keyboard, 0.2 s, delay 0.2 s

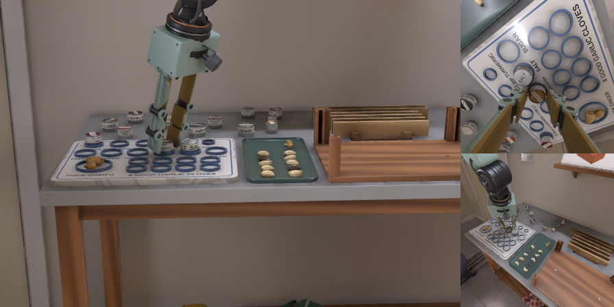R -142 424 1514, -24 95 19, -63 0 -77, 44. Camera 472, 0 29 96, 100 1 0

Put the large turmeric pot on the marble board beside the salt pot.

> d14 r14 w11 e2
